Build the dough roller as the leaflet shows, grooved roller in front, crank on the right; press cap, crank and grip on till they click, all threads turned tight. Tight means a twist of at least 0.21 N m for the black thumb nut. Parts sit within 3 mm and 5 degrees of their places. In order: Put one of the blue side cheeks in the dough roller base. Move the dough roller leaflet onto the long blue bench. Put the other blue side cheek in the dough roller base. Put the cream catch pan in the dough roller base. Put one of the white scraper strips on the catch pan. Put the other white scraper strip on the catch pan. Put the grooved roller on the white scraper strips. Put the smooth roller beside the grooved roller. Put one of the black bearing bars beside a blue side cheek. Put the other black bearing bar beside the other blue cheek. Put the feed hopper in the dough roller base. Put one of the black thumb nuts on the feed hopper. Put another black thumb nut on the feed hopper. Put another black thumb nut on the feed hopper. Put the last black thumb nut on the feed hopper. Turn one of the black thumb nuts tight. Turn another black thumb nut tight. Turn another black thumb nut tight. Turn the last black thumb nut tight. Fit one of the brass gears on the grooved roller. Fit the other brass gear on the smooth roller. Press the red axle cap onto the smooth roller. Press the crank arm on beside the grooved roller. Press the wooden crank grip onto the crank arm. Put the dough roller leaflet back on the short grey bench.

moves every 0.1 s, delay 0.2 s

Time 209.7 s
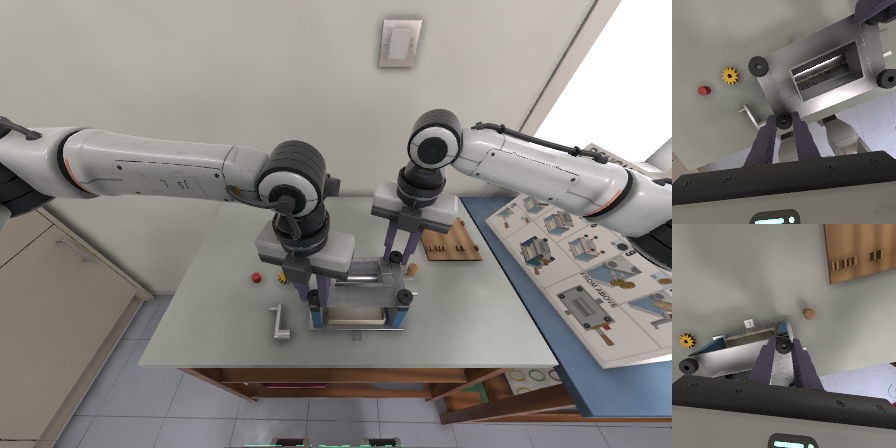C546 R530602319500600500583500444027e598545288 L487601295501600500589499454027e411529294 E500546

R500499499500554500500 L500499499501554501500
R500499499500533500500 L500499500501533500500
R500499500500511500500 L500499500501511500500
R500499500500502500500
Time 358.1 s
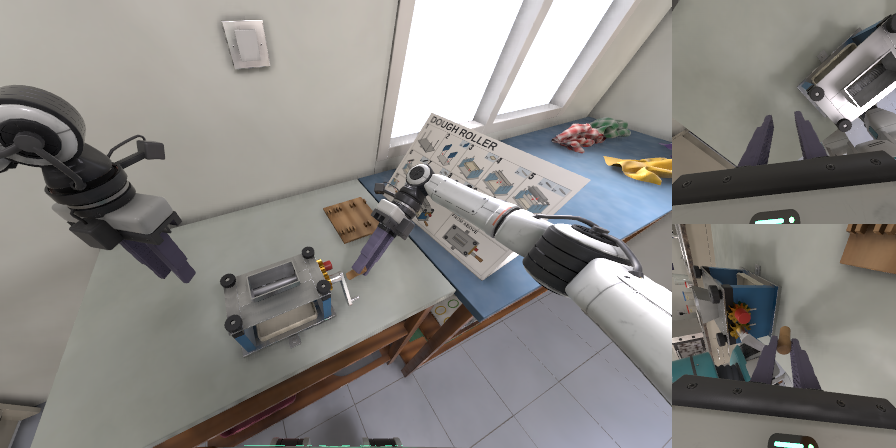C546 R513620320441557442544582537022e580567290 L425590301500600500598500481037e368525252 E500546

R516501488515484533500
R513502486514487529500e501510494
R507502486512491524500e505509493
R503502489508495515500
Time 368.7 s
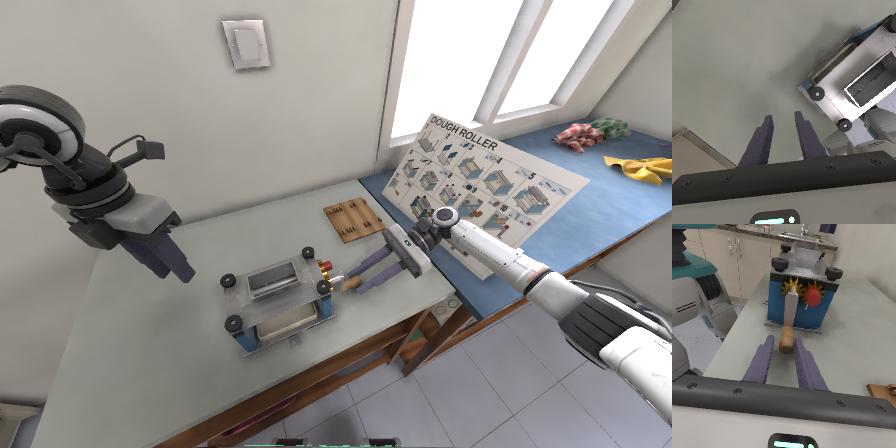C546 R508626316418543462458500591034e593582274 L425590301500600500598500481037e367525252 E500546

R500500499499500500500
R501500498497500499500
R501500497495500498500
R502500497494500497500
R502500497495500498500
R501500498497500499500
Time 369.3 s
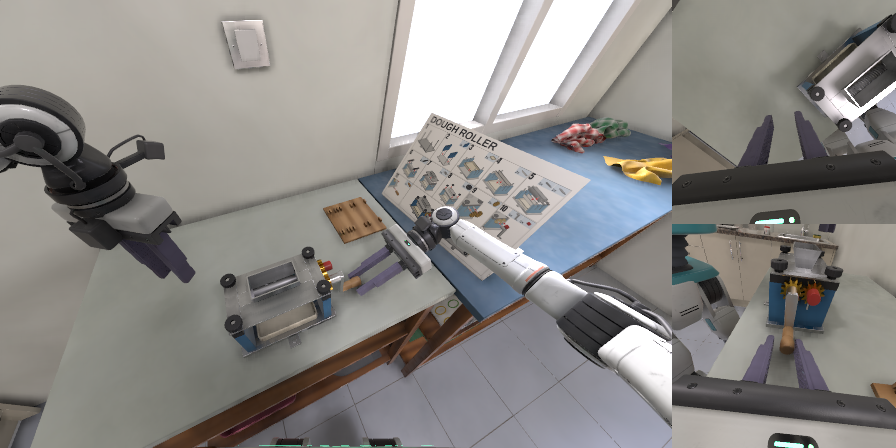C546 R508626315419542459458506590034e592582275 L425590301500600500598500481037e367525252 E500546

R500500499498500499500
Re501496502
R499500501502500501500
R499500503505500502500
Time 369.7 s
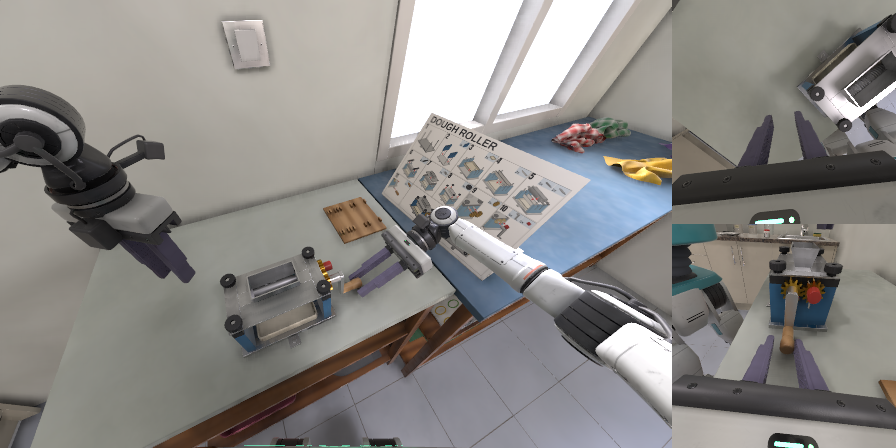C546 R509626315420542458458511590034e592581276 L425590301500600500598500481037e367525252 E500546

R499500504506500503500
R499500503506500503500
hold
hold
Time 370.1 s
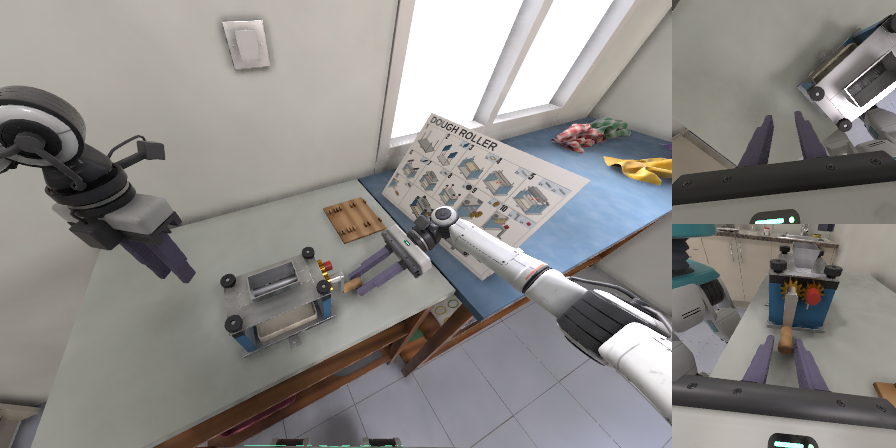C546 R508626316418542460458503591034e593582275 L425590301500600500598500481037e367525252 E500546

hold
hold
hold
R499501500
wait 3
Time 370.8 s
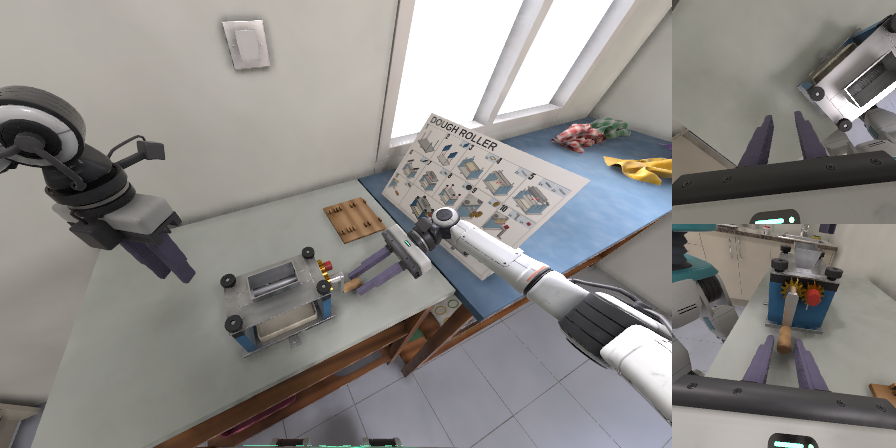C546 R508626316418542461458501591034e593582275 L425590301500600500598500481037e367525252 E500546

R504498502
R509495504
R514493506501500500500
R516491507
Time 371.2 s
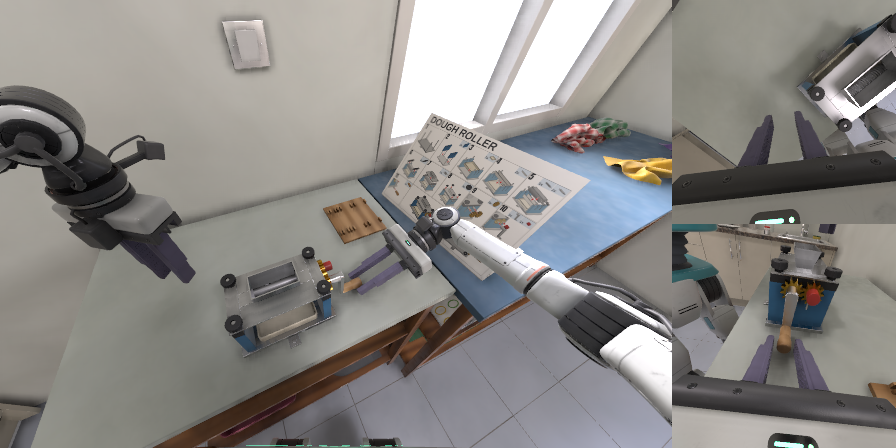C546 R510625317418542461458501591034e594581275 L425590301500600500598500481037e368525252 E500546

R514492507
R510495505
R505498502
hold
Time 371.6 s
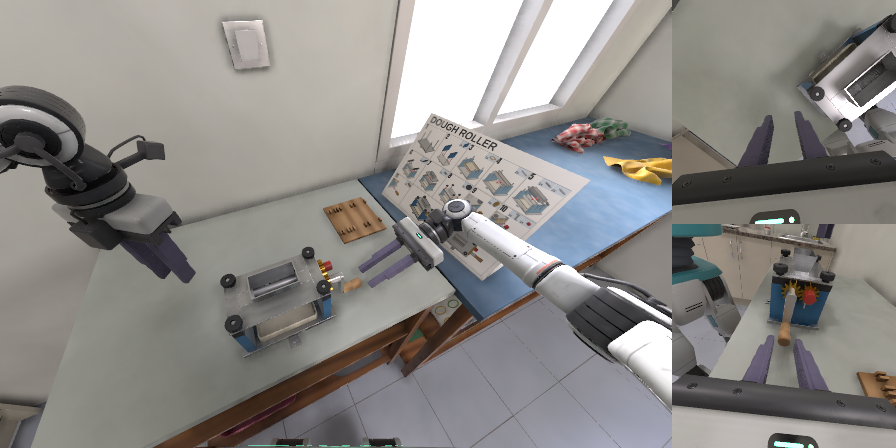C546 R516622319418543462458500591034e595579276 L425590301500600500598500481037e367525252 E500546

hold
R504497501498502499500
R509494503495504497500
R517490505490510494500
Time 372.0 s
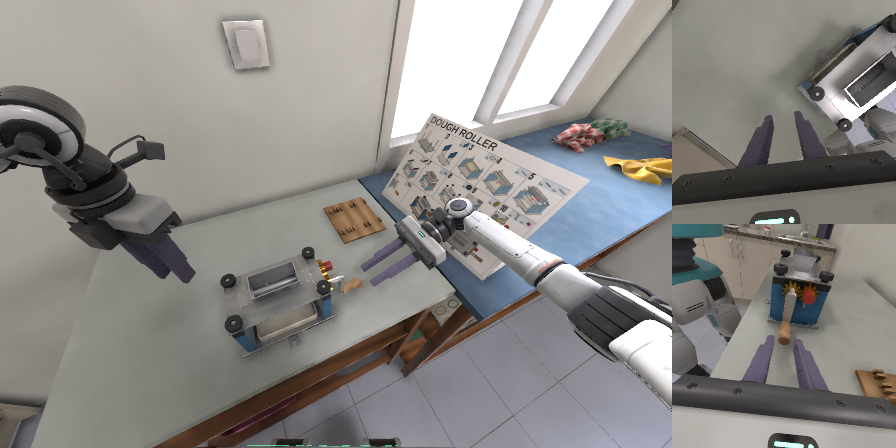C546 R517621320418543462459502591034e596579275 L425590301500600500598500481037e368525252 E500546

R524486507484516491540
R529483508479521489540e529483487
R531481508475524488540
R532480508474526488540
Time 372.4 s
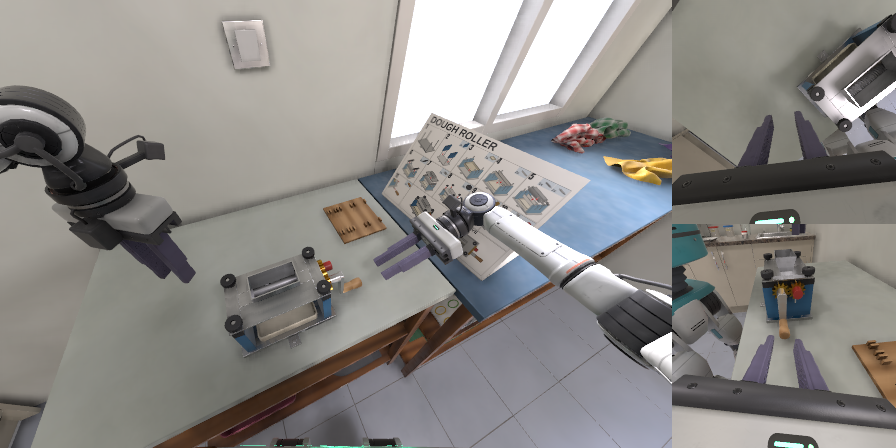C546 R527615323416546471482527595034e605574271 L425590301500600500598500481037e367525252 E500546

R531480507474527490527
R531480507474527492500
R532481508474527493500
R532481508473528495500
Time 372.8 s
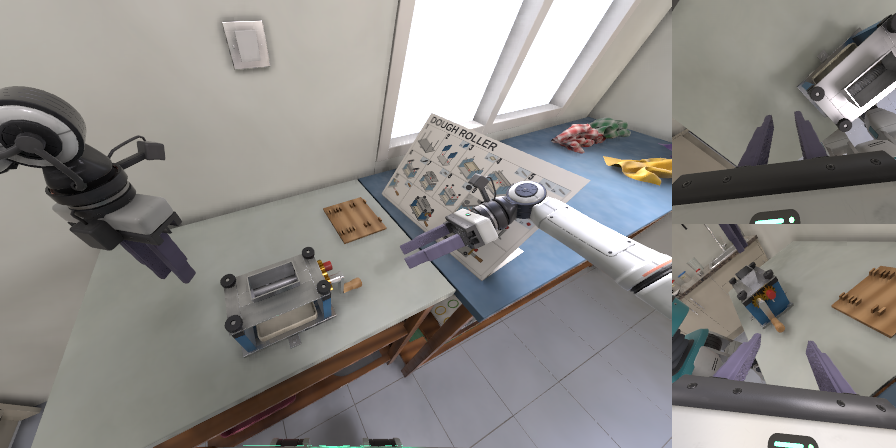C546 R541607326415551487526562575078e618566263 L425591301500600500598500481037e367525252 E500546

R532481507474528496500
R530481507476526498500
R527483506478524499500
R520488505484518500500
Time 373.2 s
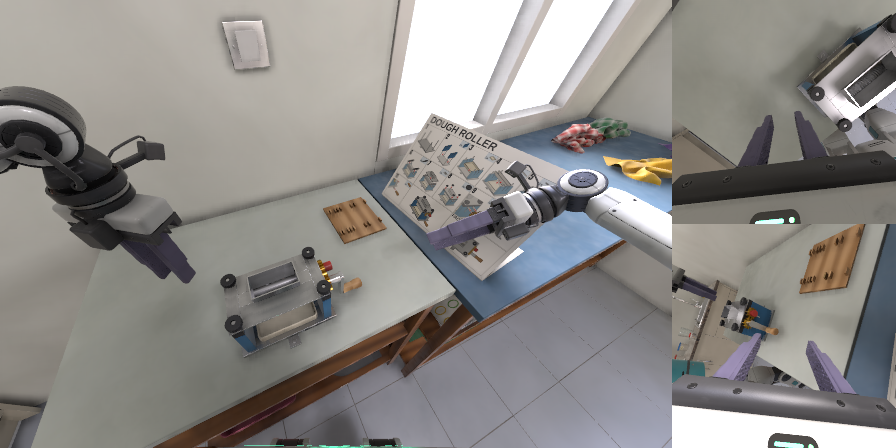C546 R555598330416555502553580529078e626557255 L425591301500600500598500481037e367525252 E500546

R511493503490511500500e505490495
R505497501495505500500
hold
hold
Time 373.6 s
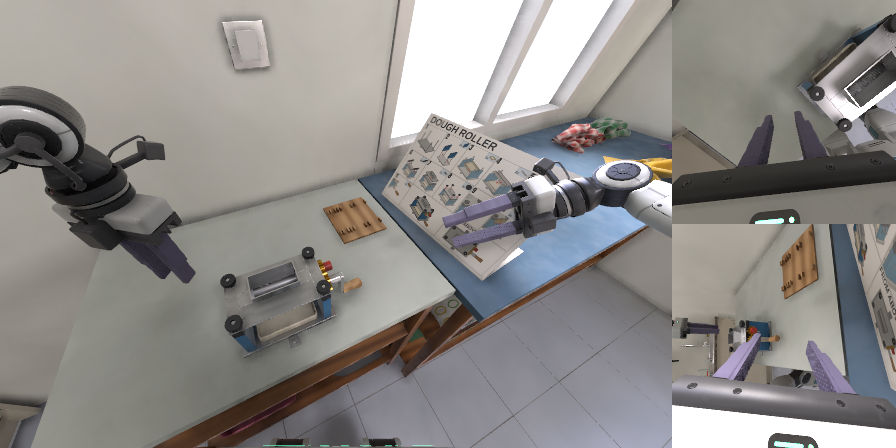C546 R561594331418556509557582503078e628553251 L425590301500600500598500481037e367525252 E500546

hold
R498500501 B500499504
B500500516
B500500533
L498501499 B500500548
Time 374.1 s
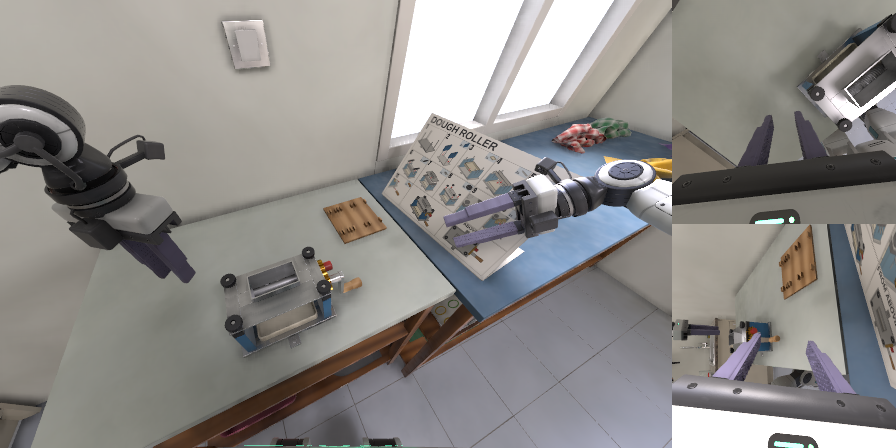C546 R561594331418556508557582504078e628553253 L425590301500600500598500481037e367525251 E500546

B500500558
R499500500 L499500499 B500500563
B500500562
B500500556
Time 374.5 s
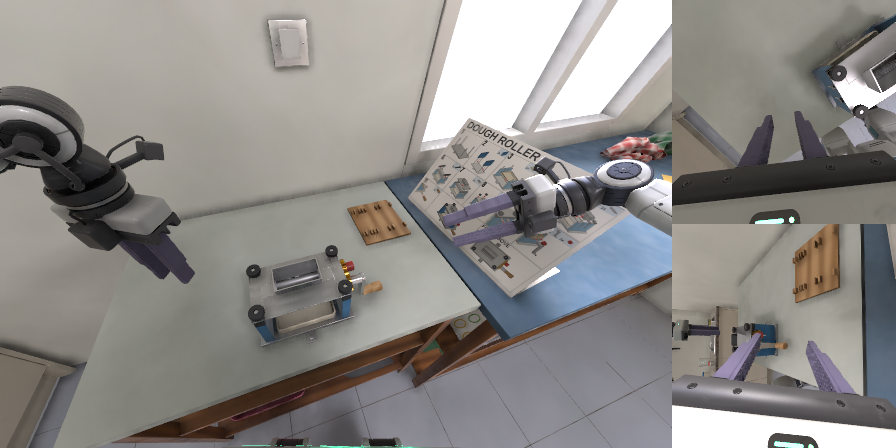C546 R561594331418556508557582504078e627553255 L425590300500600500598500481037e366526248 E500546

B500500545
R501500500 B500500530
L501500501 B500500513
R502500500 L502500501
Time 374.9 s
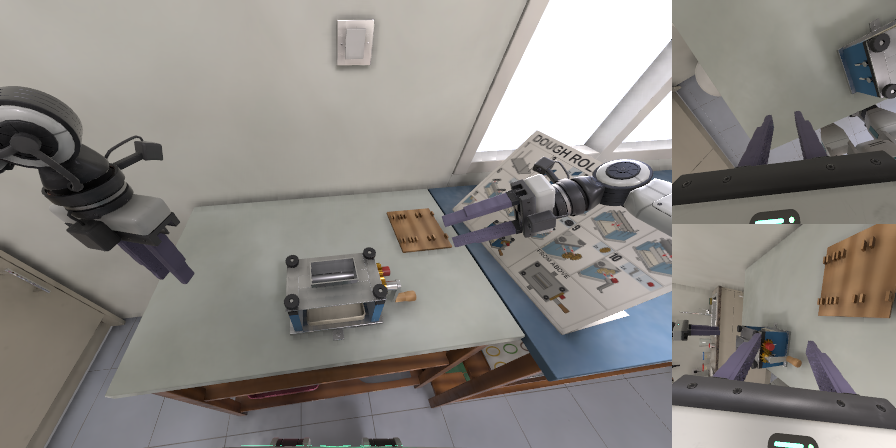C546 R561594331418556508557582504078e628553253 L425590300500600500598500481037e367526251 E500546

hold
hold
hold
R502494501497504500500
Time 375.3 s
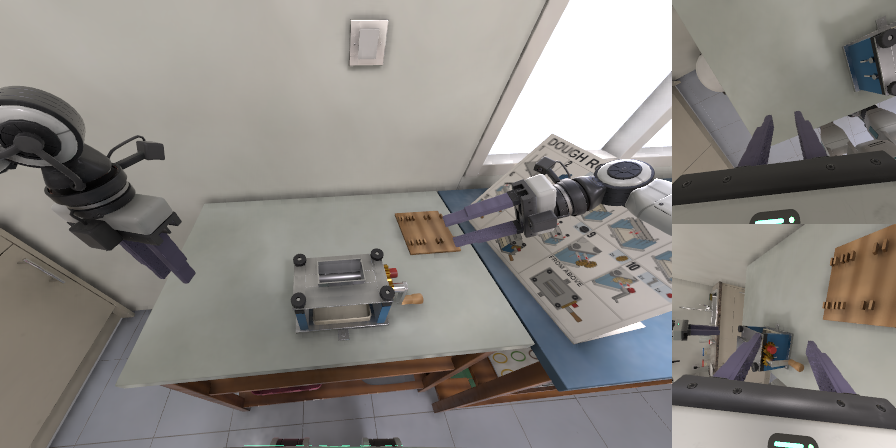C546 R561594331418556508557582504078e628553251 L425590301500600500598500481037e367525252 E500546

R505487502492509501500
R510475503486517502500
R515464504480524502500
R519458505476528504500
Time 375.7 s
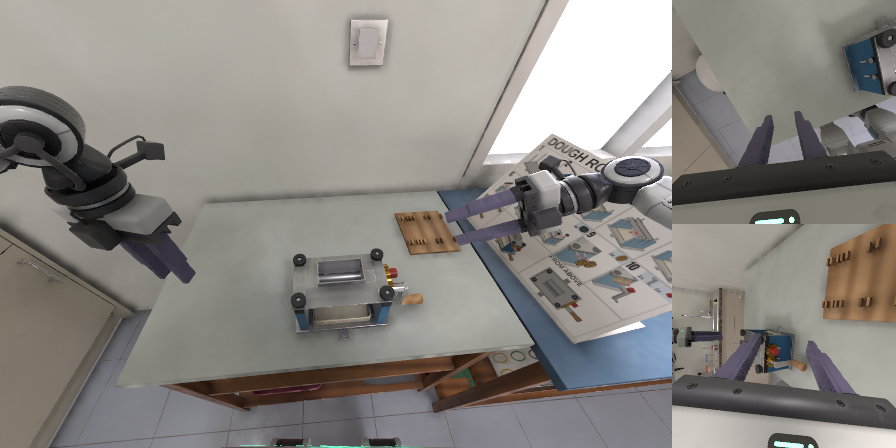C546 R562590332418556512556583491078e630550249 L425590301500600500598500481037e367525252 E500546

R521457506475531506500
R524457506475532508500
R528459507475532510500
R533464508476532512500
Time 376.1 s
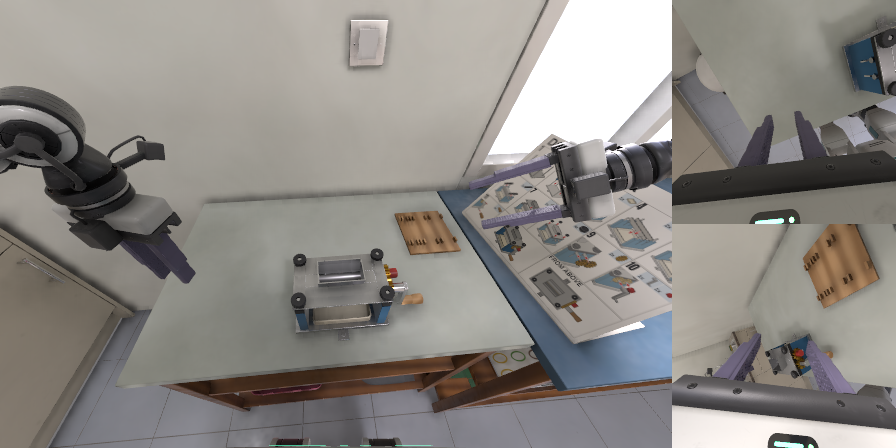C546 R571571334423558527535573441078e633542242 L425590301500600500598500481037e367525252 E500546

R537469508477532513500
R542474509478532514500
R546481509479531515500
R549489510480531517500
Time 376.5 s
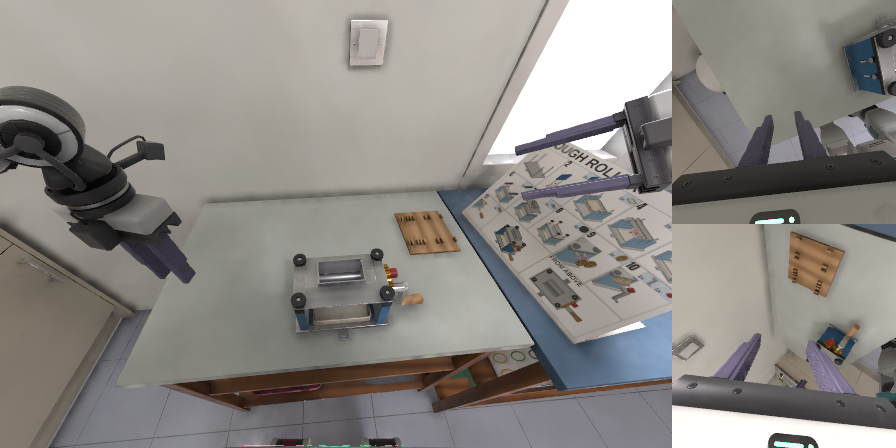C546 R587556338430558542486547413078e634538237 L425590301500600500598500481037e367525252 E500546

R550495510480531519500
R550499510481531520500
R550501510483531520500
R551503509484531522500
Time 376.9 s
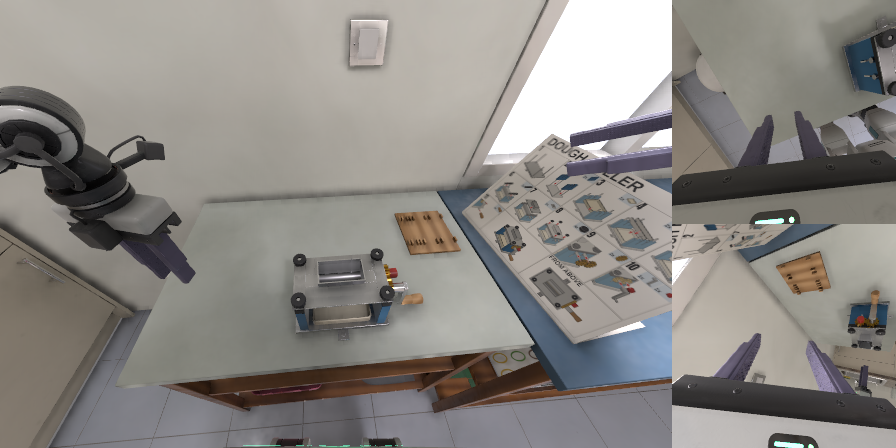C546 R609551342438555556437508422078e635537235 L425590301500600500598500481037e367525252 E500546

R551505509485530523500
R548507509487527522500
R542509509489523519500
R530508506493516513500
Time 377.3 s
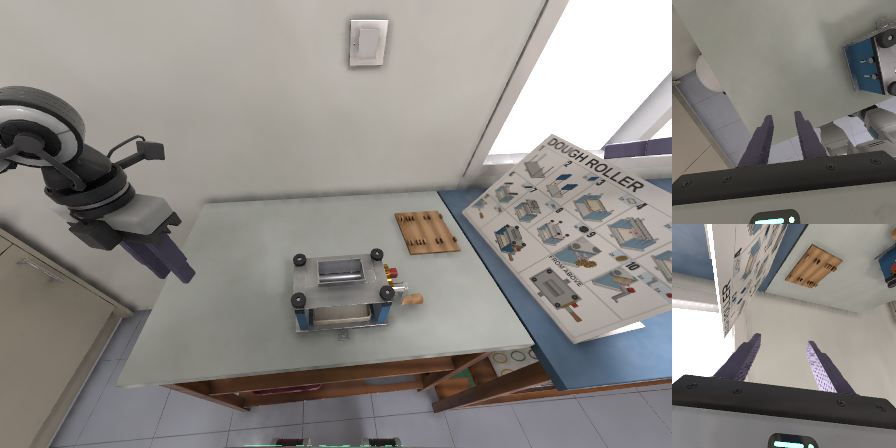C546 R632553346449551569414467461078e635538235 L425590301500600500598500481037e367525252 E500546

R518505504497508506500
R508502502499503502500
hold
hold
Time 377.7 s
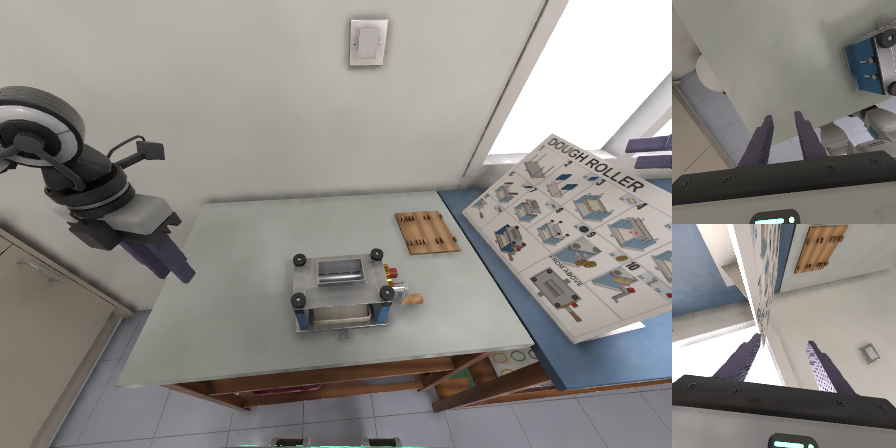C546 R643556349454550574416449482078e634539237 L425590301500600500598500481037e367525252 E500546

hold
R501503499
R503506499
R505511499501501499500
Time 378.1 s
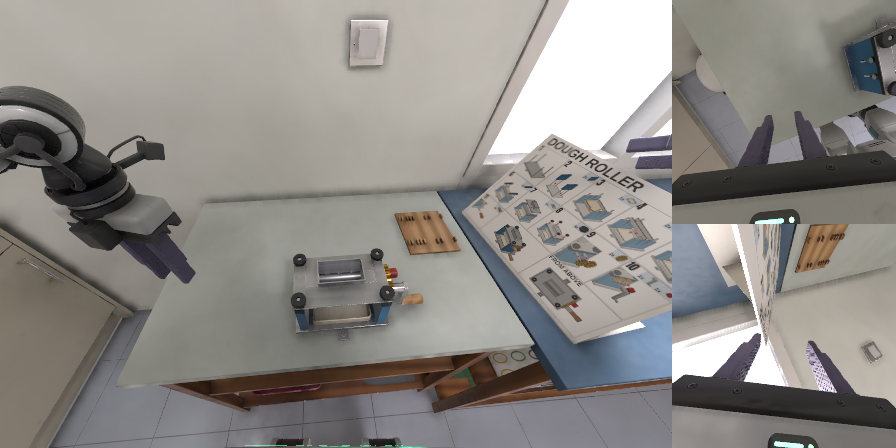C546 R643556349455550574416449482078e634539237 L425590301500600500598500481037e367525252 E500546

R507516499
R506521499500501499500
R504524500
R502523499
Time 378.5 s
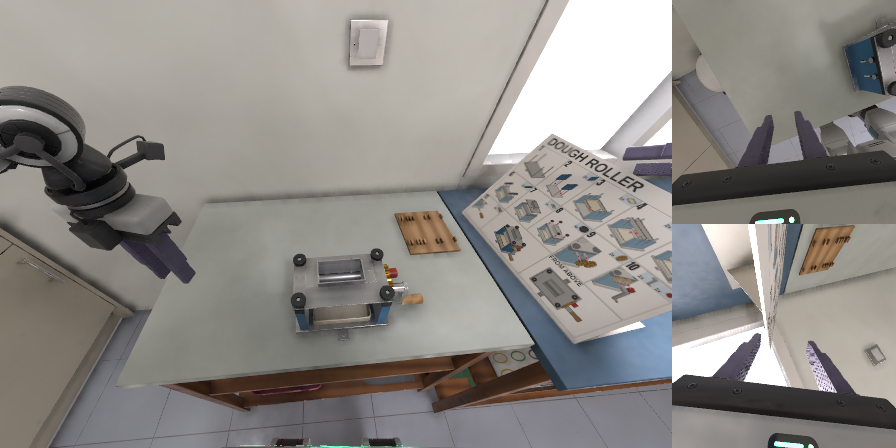C546 R646562348456550575415450483078e635539236 L425590301500600500598500481037e367525252 E500546

R501519499
R500513500
R499507500
R500503500
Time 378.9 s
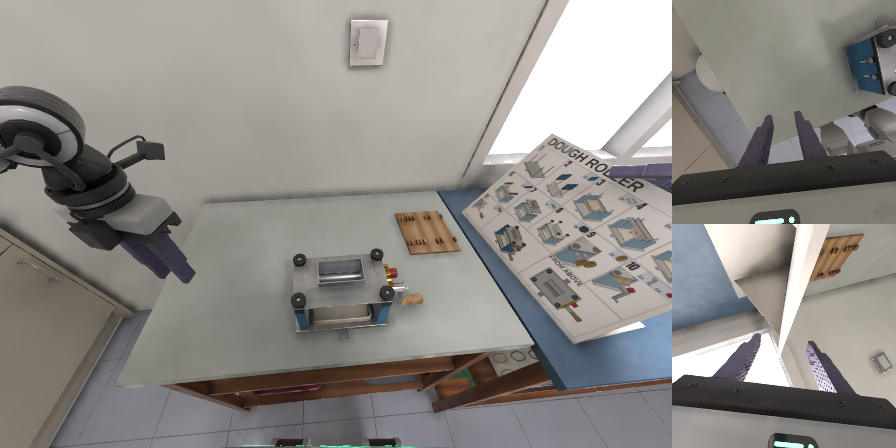C546 R647571348457550575415451483078e635540235 L425590301500600500598500481037e367525252 E500546

hold
hold
hold
hold
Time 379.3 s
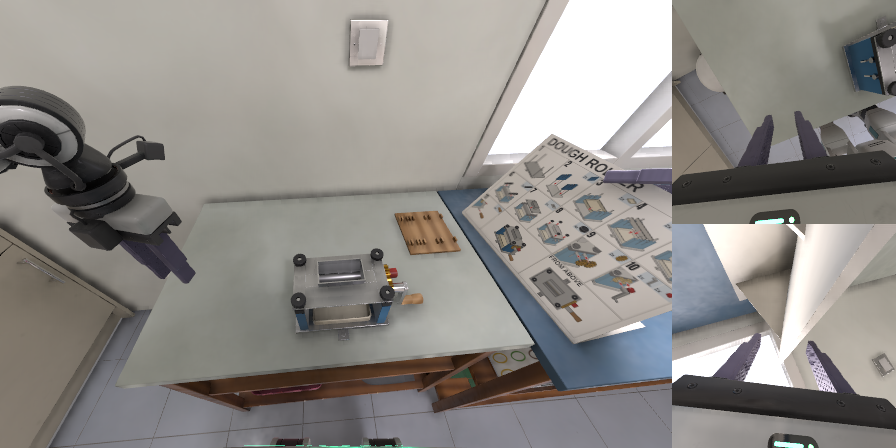C546 R647572348457550575415451483078e635540235 L425590301500600500598500481037e367525252 E500546

R499500500500500500460
R499500500500500500460
R500500500500500500460
hold
R500500500500500500460
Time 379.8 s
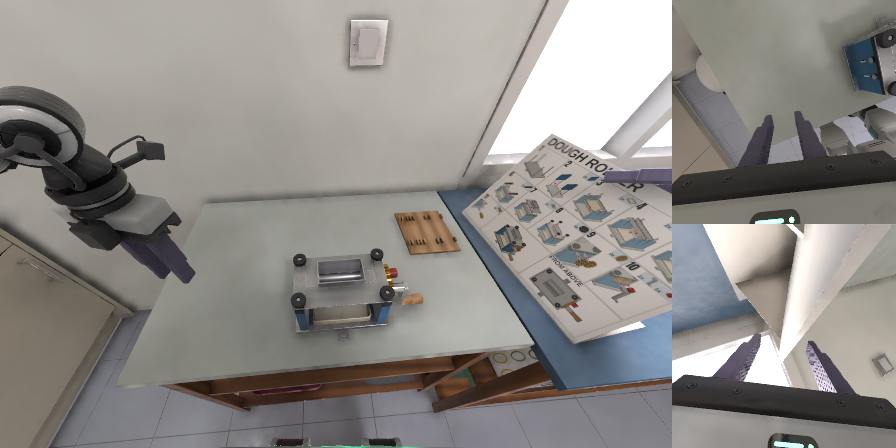C546 R646572348457550575415451483075e635540235 L425590301500600500598500481037e367525252 E500546

R500500500500500500460
R500500500500500500462
hold
hold
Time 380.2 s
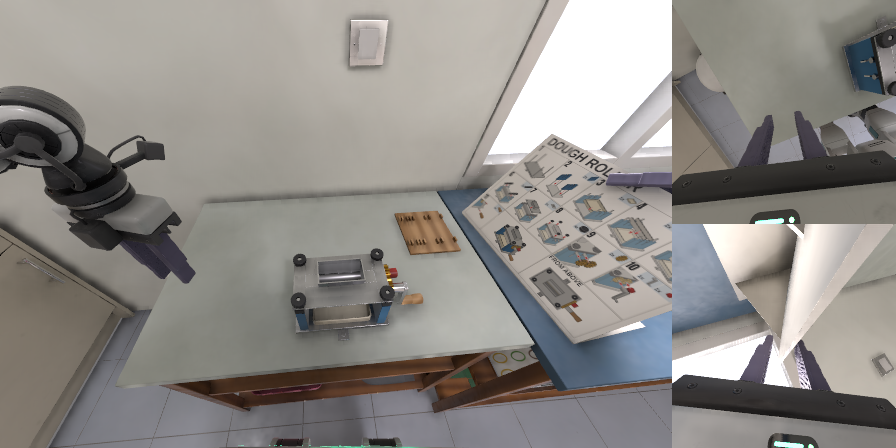C546 R646572348457550575415451483035e635540235 L425590301500600500598500481037e367525252 E500546

hold
hold
hold
hold
hold
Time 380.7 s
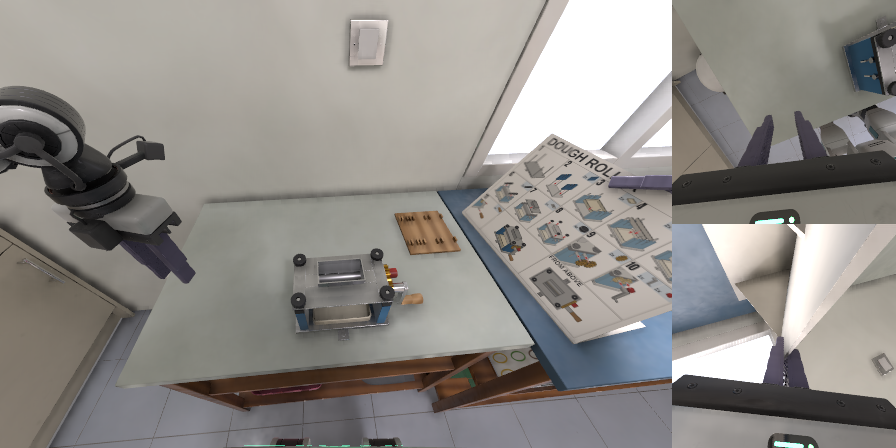C546 R646572348456550575415450483003e635540235 L425590301500600500598500481037e367525252 E500546

R501497500
R502493500500500500500
R503485501500500501500
R502479501500500503500
R497475502500499503500
R489476504500498502500
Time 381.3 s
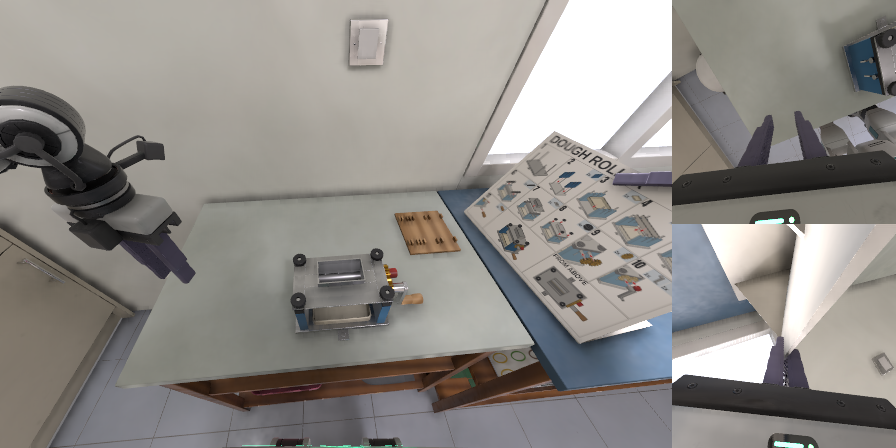C546 R647568348456550574415450483003e634540237 L425590301500600500598500481037e367525252 E500546

R480477505501496501500
R472478506501494501500
R468481506501493501500
R466484506501492501500
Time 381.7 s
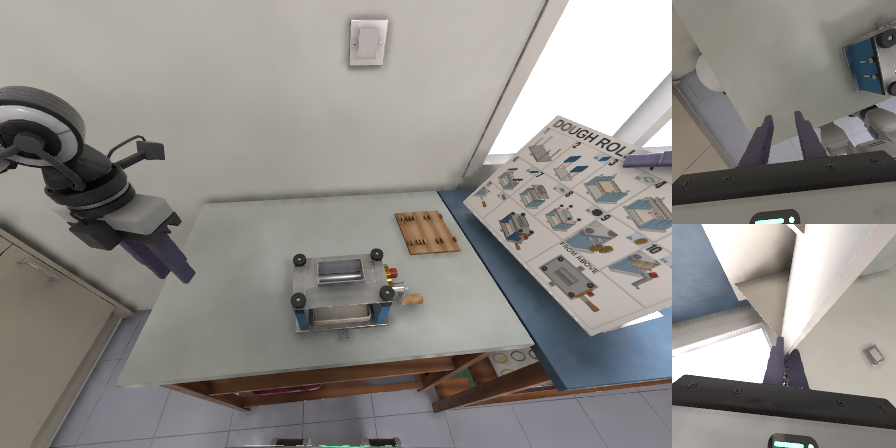C546 R641558350452550572417449480003e634540240 L425590301500600500598500481037e367525252 E500546

R464489505500491501500
R462493505500489501500
R462496504500488501500
R462498504500487500500
